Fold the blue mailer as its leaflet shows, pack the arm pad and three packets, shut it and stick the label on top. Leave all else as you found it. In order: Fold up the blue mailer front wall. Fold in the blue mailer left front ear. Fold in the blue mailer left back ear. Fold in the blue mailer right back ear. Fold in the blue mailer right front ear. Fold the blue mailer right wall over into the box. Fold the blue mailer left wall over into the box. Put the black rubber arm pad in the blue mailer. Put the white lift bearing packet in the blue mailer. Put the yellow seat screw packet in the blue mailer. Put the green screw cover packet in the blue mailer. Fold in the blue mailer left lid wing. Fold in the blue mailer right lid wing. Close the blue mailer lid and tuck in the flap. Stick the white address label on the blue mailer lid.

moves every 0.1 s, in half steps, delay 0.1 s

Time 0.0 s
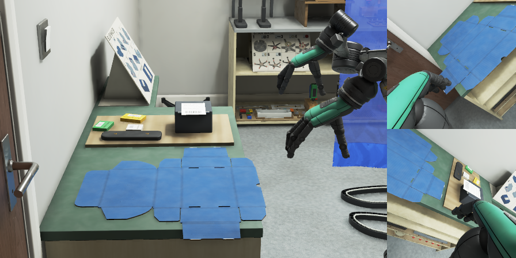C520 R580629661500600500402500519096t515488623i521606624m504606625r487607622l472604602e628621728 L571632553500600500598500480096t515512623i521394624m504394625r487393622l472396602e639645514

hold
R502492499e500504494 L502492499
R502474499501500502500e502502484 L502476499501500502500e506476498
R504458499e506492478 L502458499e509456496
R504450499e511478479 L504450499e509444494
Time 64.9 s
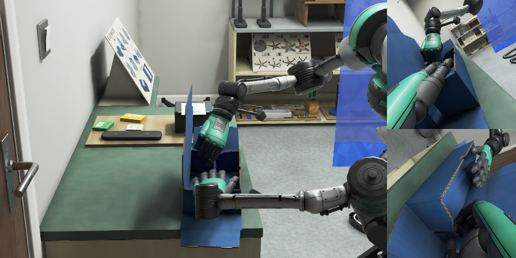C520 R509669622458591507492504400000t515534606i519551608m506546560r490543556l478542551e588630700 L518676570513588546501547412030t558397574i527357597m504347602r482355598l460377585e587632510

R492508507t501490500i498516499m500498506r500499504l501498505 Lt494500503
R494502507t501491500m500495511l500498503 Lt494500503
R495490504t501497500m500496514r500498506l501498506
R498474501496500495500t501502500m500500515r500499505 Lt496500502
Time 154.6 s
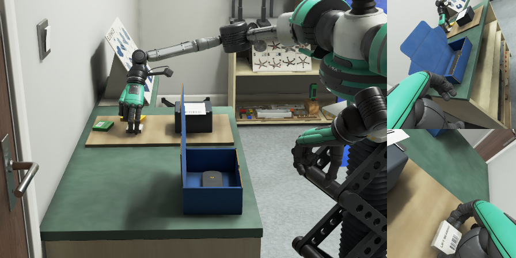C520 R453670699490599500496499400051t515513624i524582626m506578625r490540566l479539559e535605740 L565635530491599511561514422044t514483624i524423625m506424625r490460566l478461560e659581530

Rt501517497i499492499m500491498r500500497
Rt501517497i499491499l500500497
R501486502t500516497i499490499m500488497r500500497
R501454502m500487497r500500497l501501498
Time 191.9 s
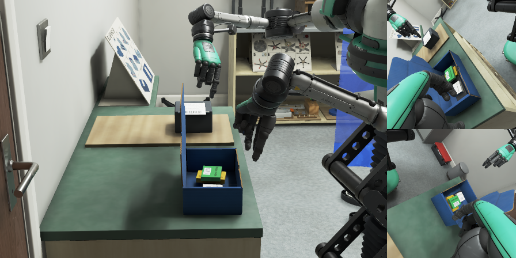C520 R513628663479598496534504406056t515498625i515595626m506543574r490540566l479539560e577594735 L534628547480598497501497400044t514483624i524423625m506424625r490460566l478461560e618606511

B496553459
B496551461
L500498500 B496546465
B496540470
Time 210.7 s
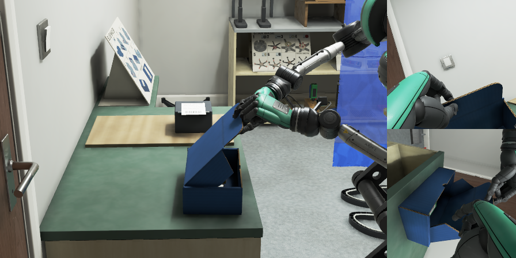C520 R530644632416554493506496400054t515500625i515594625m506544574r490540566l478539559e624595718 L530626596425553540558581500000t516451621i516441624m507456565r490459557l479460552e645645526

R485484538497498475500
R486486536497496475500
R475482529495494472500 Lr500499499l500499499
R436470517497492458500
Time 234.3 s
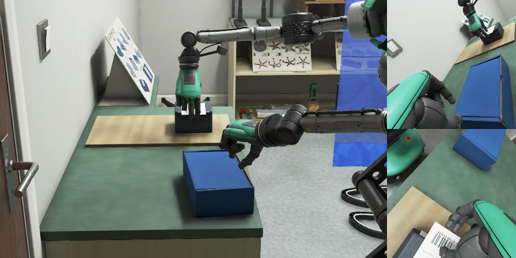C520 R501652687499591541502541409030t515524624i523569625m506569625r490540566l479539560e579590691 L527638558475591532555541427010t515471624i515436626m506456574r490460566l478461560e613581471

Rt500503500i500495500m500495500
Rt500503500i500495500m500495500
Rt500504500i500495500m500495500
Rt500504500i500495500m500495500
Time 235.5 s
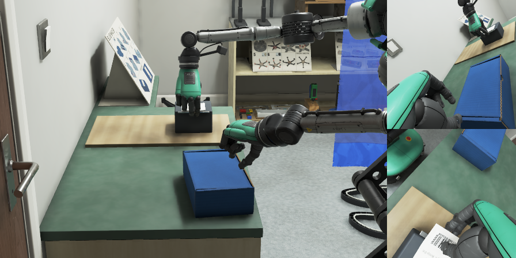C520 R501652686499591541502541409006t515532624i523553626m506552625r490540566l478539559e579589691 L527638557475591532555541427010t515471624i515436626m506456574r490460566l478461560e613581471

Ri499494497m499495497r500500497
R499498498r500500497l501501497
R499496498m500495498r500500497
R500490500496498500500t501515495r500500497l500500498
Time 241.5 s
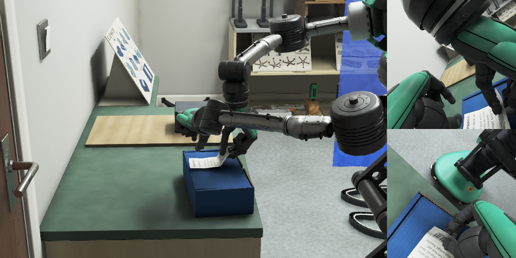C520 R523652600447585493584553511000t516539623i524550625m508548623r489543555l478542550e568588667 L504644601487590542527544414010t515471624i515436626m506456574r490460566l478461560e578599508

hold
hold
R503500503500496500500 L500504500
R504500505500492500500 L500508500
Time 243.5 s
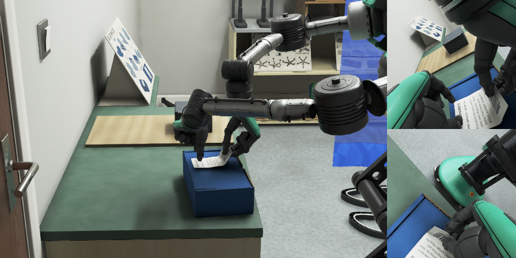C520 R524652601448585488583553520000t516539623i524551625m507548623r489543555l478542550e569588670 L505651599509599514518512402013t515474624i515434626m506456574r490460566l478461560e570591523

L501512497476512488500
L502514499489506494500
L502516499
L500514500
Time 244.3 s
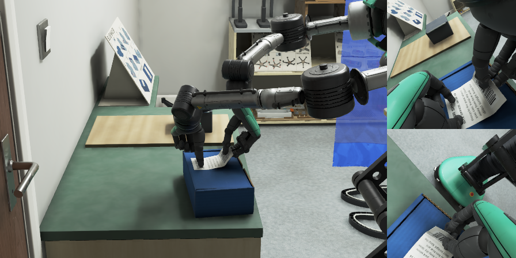C520 R525652601448585488582553520000t516539623i524550625m508549624r489543555l478542550e569588670 L505655598515599502513500401013t516473624i515434626m506456574r490460566l478461560e568590533

hold
hold
Lt498501500
L502506499
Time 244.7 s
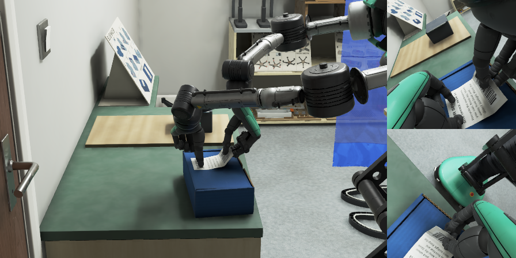C520 R525652601448585488582553520000t516539624i524550625m508549624r489543555l478542550e569588670 L505655598515599502513500401012t516472625i516434626m506456574r490460566l478461560e568590533

L502498499
Ri499496499m497490494 L500490500500500500500t498501500
L498486501498500501500
R501498497 L501488502497500499500t500501500
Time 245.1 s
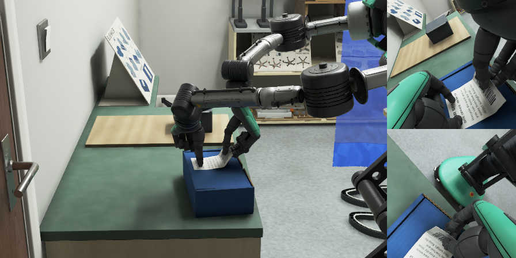C520 R524652601448585488583553520000t516539624i524550625m508548624r489543555l478542550e569588670 L505654598515599501513499401013t514473624i516434626m506456574r490460566l478461560e568589532

R502498495 L503494501496500500500t501500500
R501500491 L501496497496500500500
R502500489 L501498497496502500500
R502500489
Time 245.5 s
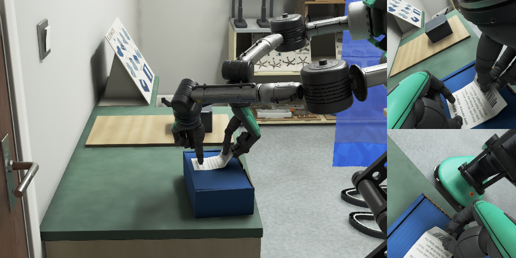C520 R525652600448585488583553520000t516539624i524550625m508548624r489543555l478542550e568588669 L505653598516599498513496401013t515474624i516434626m506456574r490460566l478461560e568588533

L500500500
R501500497
hold
hold
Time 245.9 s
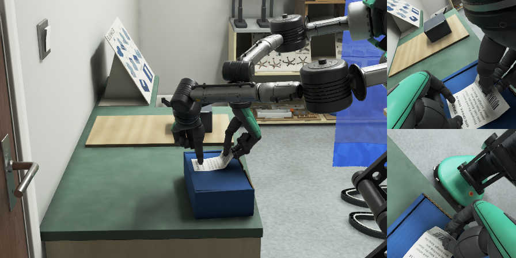C520 R525652599448585488583553520000t516539624i524550625m508548624r489543555l478542550e568588668 L505653598516599497512495401013t515473624i516434626m506456574r490460566l478461560e568588534

hold
L503496475500500504500
L504494449498502507500
L507492431
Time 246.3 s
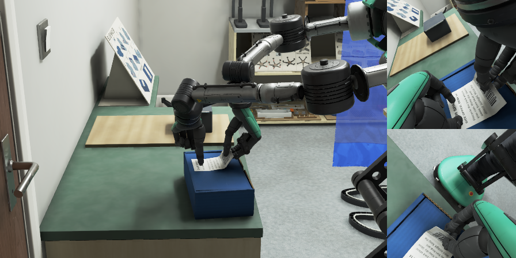C520 R525652599448585488583553520000t516539624i524550625m508548624r489543555l478542550e568588668 L505652594514599497512495401013t515473624i516434626m506456574r490460566l478461560e568588531

L508496428e514490437
L508502432500500500500
R499496498 L507510446
R494488496499500498500 L505514468
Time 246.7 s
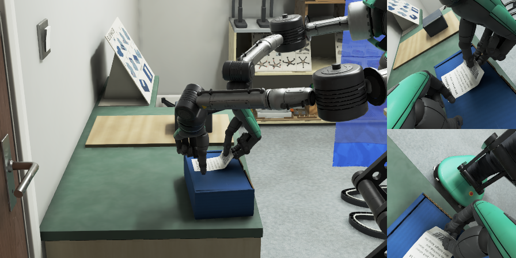C520 R525652599448585488583553520000t516539624i524550625m508548624r489543555l478542550e568588668 L507653578512599496512495401013t515473624i516434626m506456574r490460566l478461560e572587515

R485476495500500496500 L501516487
R477468496501500491500 L499516496
R471464496500500489500 L500516500
R466466494500500489500 L500516500
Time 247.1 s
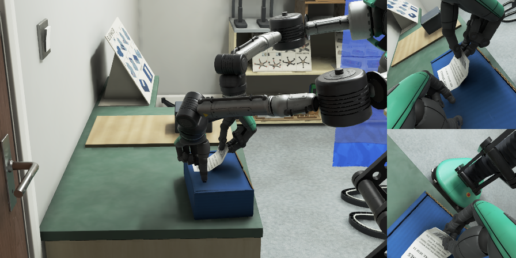C520 R520645598453588488585548520000t516539624i524550625m508548624r489543555l478542550e567585663 L507655577512599497512495401013t515473624i516435625m506456574r490460566l478461560e572588515

R461470494501500491500i499497499 L501518497i499497500
R462478496502500493500 Li499496501
R466486496500500496500 L500518496
R480494497501500497500 Li499496501
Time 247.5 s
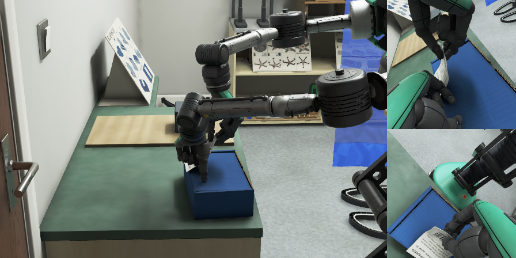C520 R513640597459590489588543520000t516539624i524551625m508548623r489543555l478542550e565583655 L507655577512599497512496401012t515473624i516436625m506456574r490460566l478461560e572589515

Li498495501
Li498494501
hold
Li498493502
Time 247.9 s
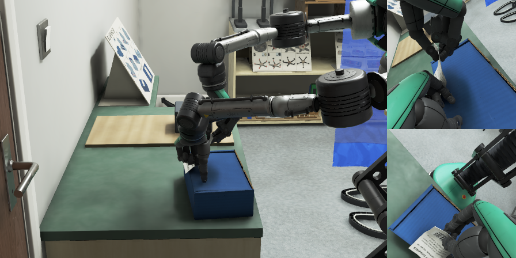C520 R513640596459591489588542520000t516539624i524551625m508548623r489543555l478542550e565583654 L507655577512599497512496401012t514473624i515436624m506456574r490460566l478461560e572589515

hold
R494502500 Lt501500500i498493502
R491502499 Li498492502
Li498491502
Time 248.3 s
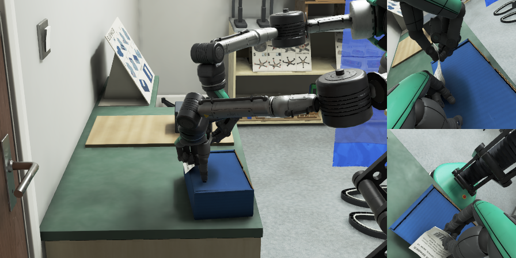C520 R512640597459591489588542520000t516539624i524551625m508548623r489543555l478542550e565583654 L507655577512599498512496401012t515473624i515436625m506456574r490460566l478461560e572589515

hold
hold
R500500494 Li498490501
R506500489500502500500
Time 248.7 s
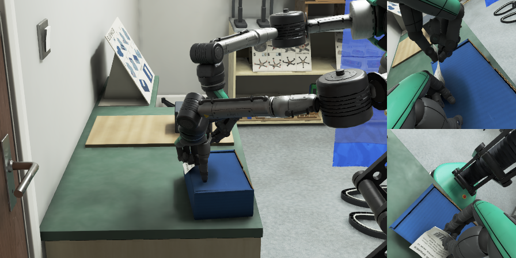C520 R512640596459591489588543520000t516539624i524551625m508548623r489543555l478542550e565583653 L507655577512599498512496401012t515473624i515436625m506456574r490460566l478461560e572589515

R517508489500502504500 Li498489501
R525518492498502507500e503504529 Li498489502
R530528499499500509500 Li498489502
R531536503498500511500 Li498489502
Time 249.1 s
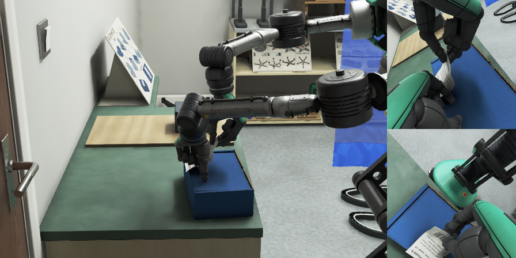C520 R518643594454588489586547519000t516539624i524551625m508548623r489543555l478542550e566584658 L507655577512599498512496401012t515473624i515435625m506456574r490460566l478461560e572589515

R529540504498500511500 Li498488502
R527536502499500509500
R520528503
R514520503t500513495i498495498m497492495 Li498487502
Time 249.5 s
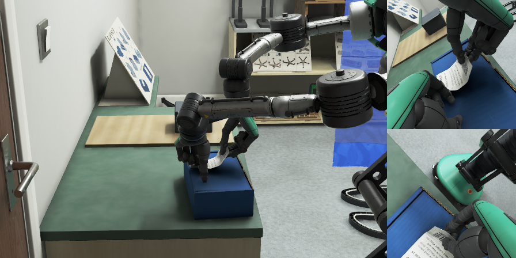C520 R523650595448585489583553519000t516539624i524551626m508548623r489543555l478542550e567587663 L507655577512599498512496401012t515473624i515435625m506456574r490460566l478461560e572589515

R505512502
hold
Rt502514495m503498499
Li497487502
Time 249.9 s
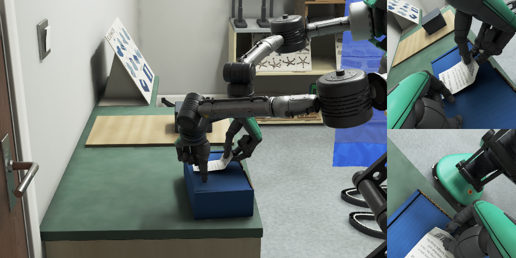C520 R525652595448585489583553518000t515539624i524551625m503547623r489543555l478542550e568588665 L507655577512599498512496401012t515473624i515434625m506456574r490460566l478461560e572589515

L500518500t500502500i497485502
R496500501500498500500t500512496i499493498m500492496 L499510498i497484502
R497502503500496500500 L497500497
R498502505500496500500 L495486504i498485501
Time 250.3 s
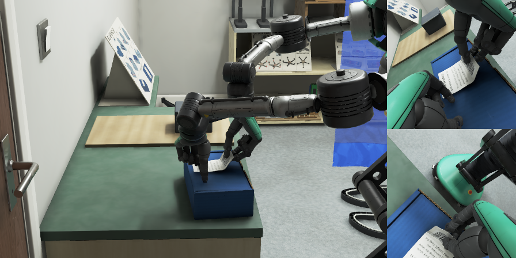C520 R525652595448585488582553520000t516539624i524551626m506548624r489543555l478542550e568588665 L507655576512599497512496401018t515475624i514426627m506456574r490460566l478461560e572588514

R498500507500494500500t500514495m499492495 L498474516
R498498507500494500500 L496468540503500497500i501505499e489484528
R501498504500496500500 L492474563507500495500i502511499e484492553
R501500502 L493488576505500496500i502512499e484500564
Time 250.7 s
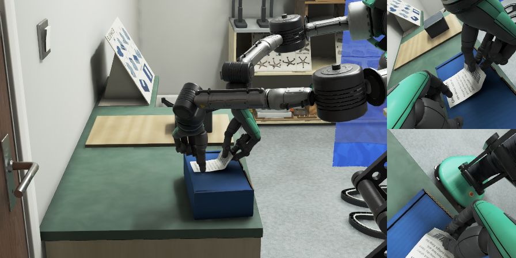C520 R524652597449585486582553523000t516539624i524550626m505548623r489543555l478542550e568588666 L506649584515599499512497401020t515475624i514424626m506456574r490460566l478461560e570586521

Rm500493497 L494502571e488504563
L495506547
L496506523500500500500
L499504509
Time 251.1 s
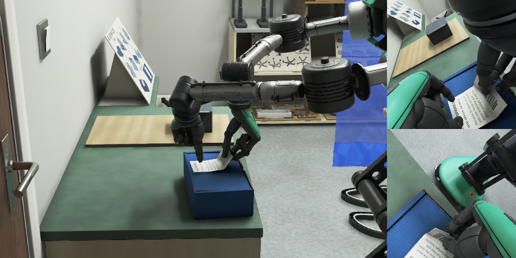C520 R524652597449585486582553523000t516538624i524550626m505548624r489543555l478542550e568588666 L504650595516599500511498401016t515475624i515431626m506456574r490460566l478461560e568587531

hold
hold
hold
hold
hold
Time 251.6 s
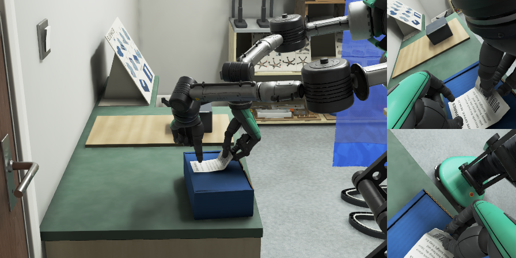C520 R524652597449585486582553523000t516538624i524550626m505548624r489543555l478542550e568588666 L504650596516599500512498401016t515475624i515431626m506456574r490460566l478461560e568587531

R504500499
R504498500
hold
hold
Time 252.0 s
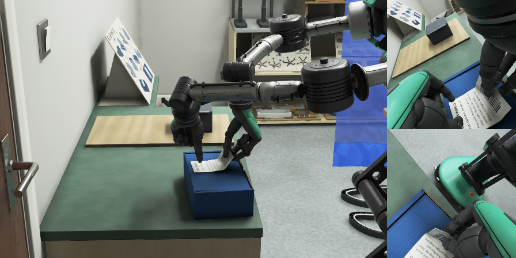C520 R525652597449585486582553523000t516538624i524550626m505548624r489543555l478542550e568588666 L504650596516599500512498401016t515475624i515431626m506456574r490460566l478461560e568587531

R502500499
hold
L502504499
L499514498
Rt499514495i497493497m500493495 L499520498
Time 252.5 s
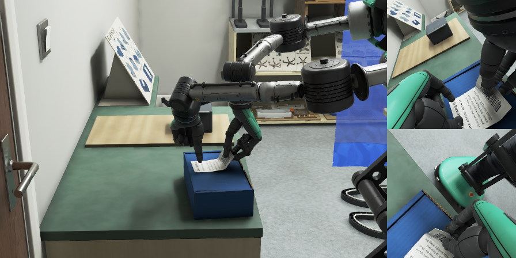C520 R525652597449585486582553523000t516538624i524550626m505548624r489543555l478542550e568588667 L505651596516599500512498401016t515475624i515431626m506456574r490460566l478461560e568587531

L500522500
L500520500
L500518500
L500516500
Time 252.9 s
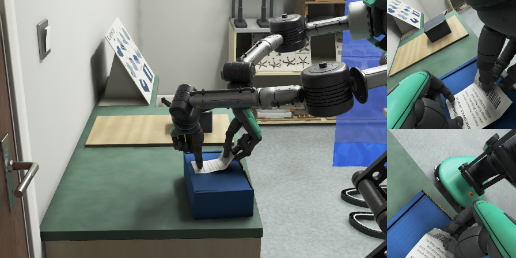C520 R525652597449585486582553523000t515538624i523550625m504548624r489543555l478542550e568588666 L504655596516599500512498401016t516475624i515431626m506456574r490460566l478461560e568590533

L501518497t499500500
L501520497
Li499499500
hold
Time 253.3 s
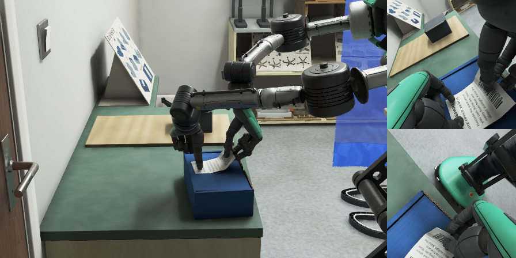C520 R525652597449585486581553523000t515538624i523550625m504548624r489543555l478542550e568588666 L504655596515599501512499401016t516476624i516432625m506456574r490460566l478461560e568590534

Lt498499501
Li499498500
Rt500508497i499496498m501495497
Rt500501500i500499500m500499500
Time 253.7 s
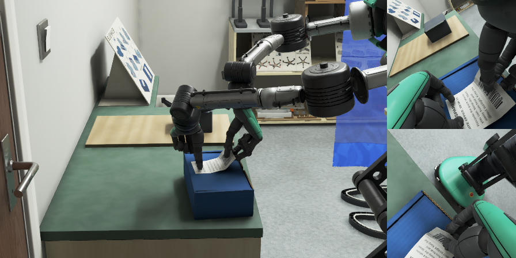C520 R525652597449585486581553523000t515538624i523550625m504548624r489543555l478542550e568588666 L504655596515599500512498401016t516475625i515431625m506456574r490460566l478461560e568590534

Rt500499500i500501500m500501500 Lt498500500
Rt500499500i500501500m499502500
Rt500498500i500504501m499502500
Rt500498500i500504500m499504500
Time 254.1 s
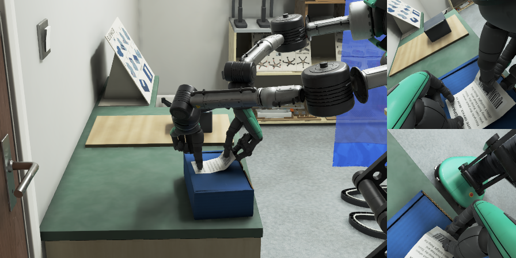C520 R525652597449585486581553523000t515536624i523550626m504549624r489543555l478542550e568588666 L504655596515599499512498401016t516475625i515431625m506456574r490460566l478461560e568590534

Rt500493500i500512499m500512501r500498502l500499502 Lt497500500
Rt500491500i501518498m500518501r500499504l500499503
Rt500494500i501520496m502513501r500498507l501498506
Ri501511499m502506501l501499503
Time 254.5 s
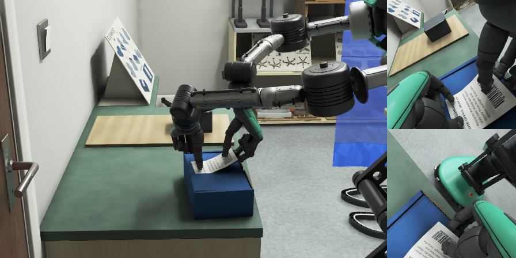C520 R525652596449585486581553523013t515531624i523558625m504560625r490542557l478541552e568588666 L504655596515599500512498401016t516475625i515431625m506456574r490460566l478461560e568590534

Ri500500501r500500504
Ri500495502m501499500r500500502l500500502 Li500499501
Rr500500502
Rr500500502
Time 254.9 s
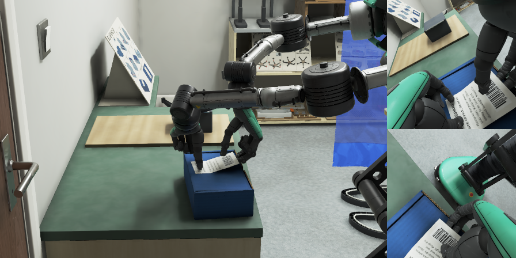C520 R525652597449585486581553523024t515528624i524567625m506566625r490541563l478540556e568588666 L504655596515599500512498401016t516475625i515431625m506456574r490460566l478461560e568590534

R498500501r500500502l501500502 Lt496500499
R504500500
R511496502r500499501
R519494503l500500501 Lt497500500
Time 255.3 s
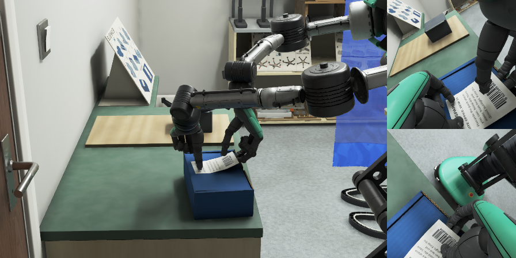C520 R526651597449585486581553523022t515528624i524565625m506565625r490541565l479540558e568588667 L504655596515599500512499401016t515475624i515432625m506456574r490460566l478461560e568590534

R520488503 Li500497500
R519480505
R520466512
R517448528 L501520497t498502501
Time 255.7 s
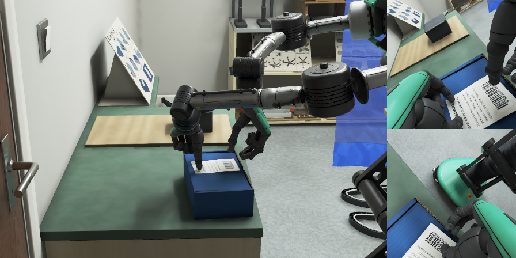C520 R531647598448584486581554523022t515528624i524565625m506565625r490540566l478540559e569586672 L504655596515599500512499401016t515475624i515431625m506456574r490460566l478461560e568590534

R513442544498510494500 Lt500496499i500505499m500500499r500500499l501500499
R503450561495532487500e518478551 Lt501489498i501511498m500500497r500500497l501500497
R492464572493550481500e523486553 Lt502485496i502516496
R485476572491560478500e523494547 Lm500500497r500500497
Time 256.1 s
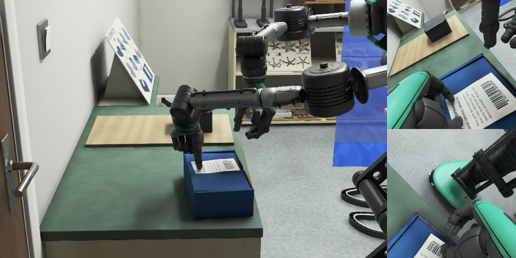C520 R534637607450586490585551513022t515528624i524565625m506565625r490540566l478540559e571582679 L504655596515599500512498401014t515474624i515434625m506456573r490460565l479461559e568590534

R485486570491562476500 Lt500503501i499491502m500500503r500500502l500500502
R483488571491562476500 Lt498510503m500500502r500500502l500500502
R483488571491562478500 Lt497514504i498486503
R485488570491562478500 Lt497514504i498488503m500500501r500500501
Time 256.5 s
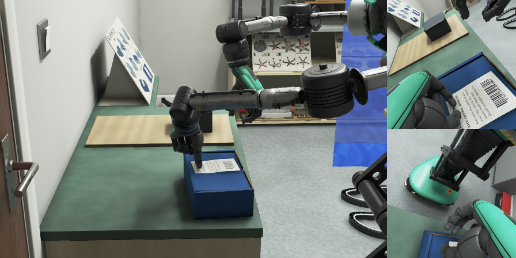C520 R532633623465593503589535469022t515528624i524565625m506565625r490540566l478540559e577582689 L504656595515599500512498401003t517466622i516441623m507456573r490460565l479461559e568590534

R484488569491562478500 Lt498515503i499489502
R483490567492558480500 Lt498515503i499490502
R485492560493552481500e524494529 Lt498516502i499490502
R489492547494542485500 Lt498517502
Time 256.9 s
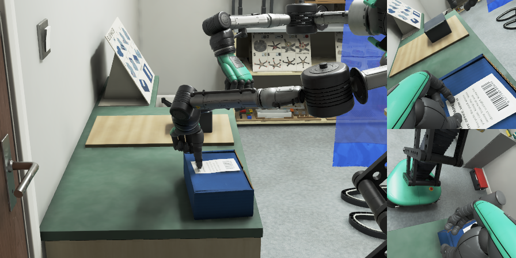C520 R529630638484598509569518430022t515528624i524565625m506565625r490540566l478540559e583583697 L504655596515599500512499401010t516470624i516433625m507456574r490460566l479461559e568590534

R491494532496528489500 Li499492501
R493498516498514494500 Lt498515501
hold
Li499494501
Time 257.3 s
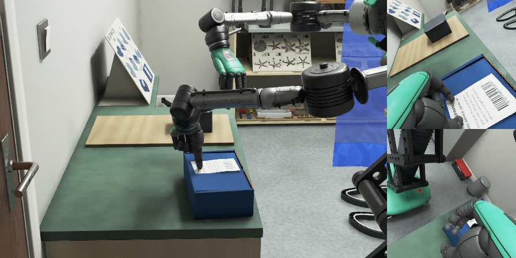C520 R528629646494599508553510416022t515528624i524565625m506565625r490540566l478540559e586582701 L504655596515599500512499401016t515475624i515430626m507456574r490460566l479461559e568590534

hold
hold
Li498495501
R493504498 Lt498509501
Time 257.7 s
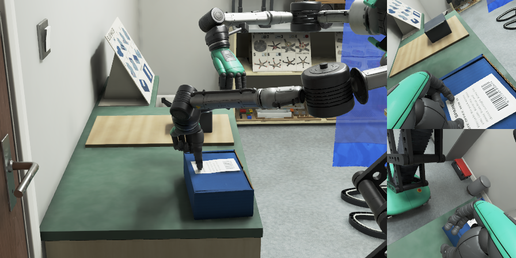C520 R528629646494599509552510416022t515528624i524565625m506565625r490540566l478540559e586582701 L504655596515599500512499401020t515478625i515430626m507456574r490460566l479461559e568590534

Lt498508501i498496500
Lt499507501i499496500
Lt499506501
Lt499505501
Li500498501
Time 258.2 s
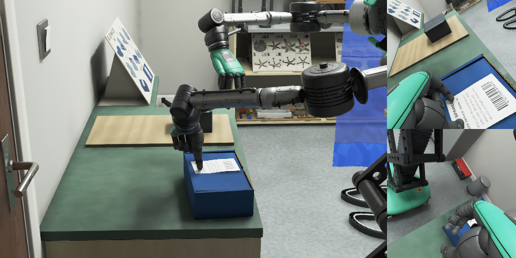C520 R528629646494599509553510416022t515528624i524565625m506565625r490540566l478540559e586582701 L504655596515599500511498401021t515479625i514429626m507456574r490460566l479461559e568590534

L502510493t499504500i500498500
L503492492i500499500
L514486497500500500500t499502500
L527488502499500503500t500496500i500503500e504484455
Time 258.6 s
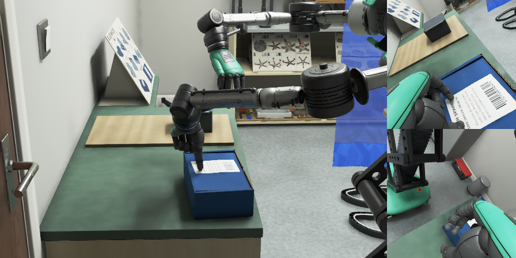C520 R527629645495599509553510416022t515528624i524565625m506565625r490540566l478540559e586582701 L505654595515599500512498401025t514482625i515427626m507456574r490460566l479461559e568589530

R502498499 L529504502499500503500t501494500i500503500
L517518500t501494499
L506524500
L498514501i500501499
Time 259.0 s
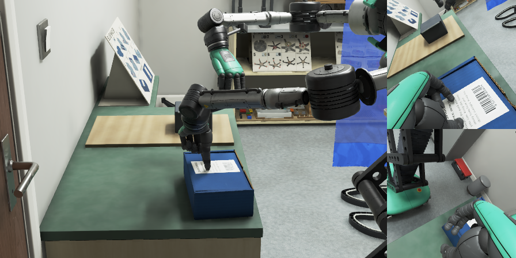C520 R527629645494599509553510416022t515528624i524565625m506565625r490540566l478540559e585582701 L509655596514599499512498401018t515477625i515431626m507457574r490460566l479461559e569589525

L502504499500500500500
L504490499t500498500
L513484501499500503500
L527486504500500504500
